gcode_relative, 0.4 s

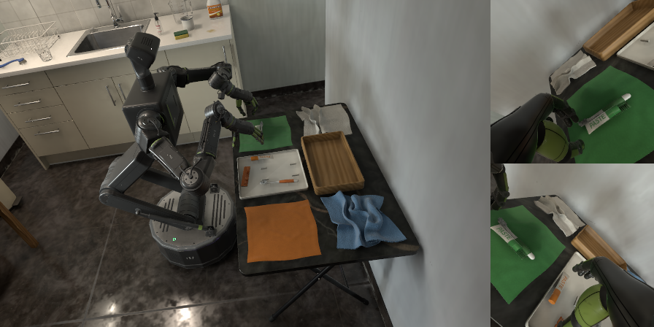R 420 -161 108, 0 -1 -100, 98 20 0, 96, tips 15 -12 123, 21 106 124, 4 106 125, -13 107 122, -28 104 102. L 426 87 95, 8 1 -100, -100 0 -8, 28, tips 15 -25 125, 24 -69 126, 7 -68 125, -10 -41 66, -22 -39 60. Base. Camera 547 -1329 1029, -10 74 -66, 99 0 -15

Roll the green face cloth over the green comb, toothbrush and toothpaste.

T1 G91 G1 X-0.2 Y0.0 Z0.1
T2 G91 G1 X-0.6 Y-5.5 Z0.1 A0.0 B0.0 C0.0 S28.3
M100 (base) -0.1 6.3 0.0
